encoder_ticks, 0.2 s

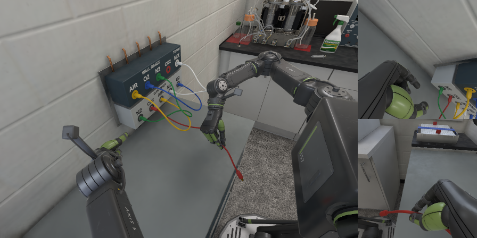R joints 90 61 -93 117 127 -55 -11, 332 -107 152, -49 24 -84, 43 90 1, 0, tips 15 40 125, 16 54 126, 6 45 63, -11 43 56, -22 42 51. L joints 108 42 -107 83 -57 34 -91, 622 82 284, 5 -96 -27, -77 -21 60, 17, tips 15 -24 124, 15 -69 125, 7 -43 74, -10 -40 66, -21 -39 59. Torso joints 418. Base. Camera 306 371 694, 28 -69 -66, -94 -35 -4
3067,2737,989,3381,3492,1424,1929,0,15,40,125,16,54,126,6,45,63,-11,43,56,-22,42,51,3278,2528,833,2993,1395,2440,1018,17,15,-24,124,15,-69,125,7,-43,74,-10,-40,66,-21,-39,59,418,0,0,2048

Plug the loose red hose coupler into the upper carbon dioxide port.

3067,2736,989,3381,3492,1423,1928,0,18,63,116,21,30,116,6,45,63,-11,43,55,-22,41,51,3278,2528,833,2993,1395,2440,1018,17,15,-24,124,15,-69,125,7,-43,74,-10,-41,65,-21,-39,59,418,0,0,2048
